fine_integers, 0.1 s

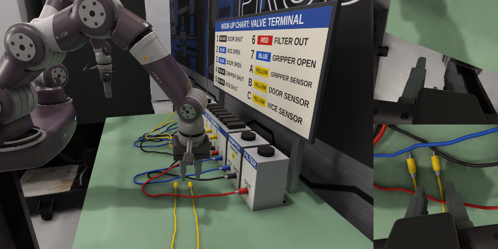R 497 -267 74, 3 21 -98, 99 -15 0, 30. L 250 423 164, 0 1 -100, 18 -98 -1, 30. Base. Camera 345 -841 448, 23 91 -35, 97 -25 -1
49704,-26690,7423,-22660,-19530,-2468,2972,25044,42326,16446,-31155,-2787,-33,2976,0,0,0

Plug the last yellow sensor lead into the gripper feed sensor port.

50322,-24765,4726,-22552,-19645,-2486,2972,25047,42337,16437,-31156,-2786,-27,2976,0,-3,0
